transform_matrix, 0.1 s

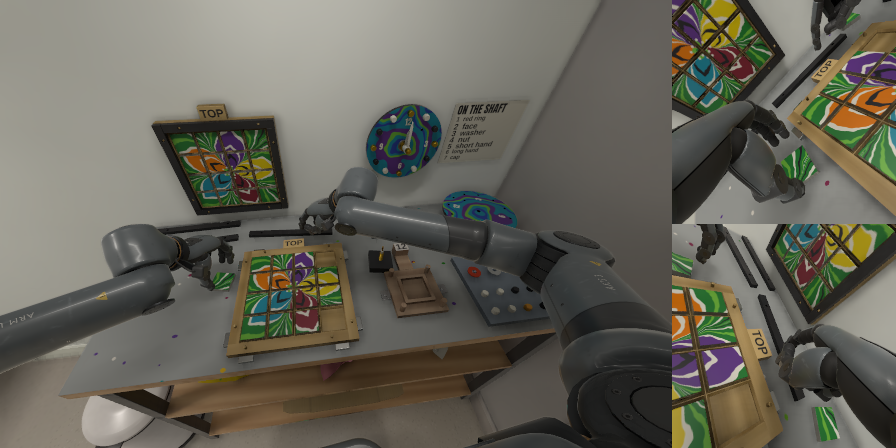R 606 -76 52, -1 -1 -100, 82 58 -1, 0, tips 35 77 94, 30 110 121, 6 40 64, -13 37 59. L 537 183 53, 0 0 -100, -94 35 0, 59, tips 17 -9 124, 27 -85 125, 6 -84 125, -13 -40 66. Base. Camera 131 -17 547, 71 -15 -69, -21 -98 0
right matrix: -0.575 0.818 -0.005 0.606 0.818 0.575 -0.005 -0.076 -0.001 -0.007 -1.000 0.052; gripper: 0.000; thumb: 0.035 0.077 0.094; index: 0.030 0.110 0.121; middle: 0.006 0.040 0.064; ring: -0.013 0.037 0.059
left matrix: -0.346 -0.938 0.002 0.537 -0.938 0.346 0.004 0.183 -0.004 0.000 -1.000 0.053; gripper: 0.059; thumb: 0.017 -0.009 0.124; index: 0.027 -0.085 0.125; middle: 0.006 -0.084 0.125; ring: -0.013 -0.040 0.066
base: 0.000 0.000 0.000

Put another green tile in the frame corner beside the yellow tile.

right thumb: 0.035 0.077 0.095; index: 0.029 0.111 0.120; middle: 0.006 0.039 0.065
left matrix: -0.304 -0.953 0.009 0.540 -0.953 0.304 0.003 0.188 -0.006 -0.008 -1.000 0.047; thumb: 0.016 -0.009 0.124
